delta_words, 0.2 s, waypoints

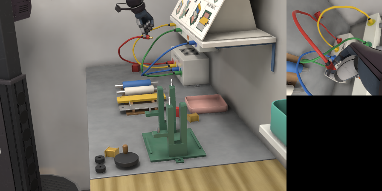R -7 403 1888, 21 89 -40, 30 34 89, 5, tips 15 27 104, 13 52 105, 6 38 52, -9 36 47, -18 35 43. Base. Camera 1447, -2 34 94, 100 5 0

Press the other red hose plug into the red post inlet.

R right 27 away 7 tipaway 2 ccw 9 tipright 5 close 5t501517494i503483494m500500500r500500500l500500500 B500500500
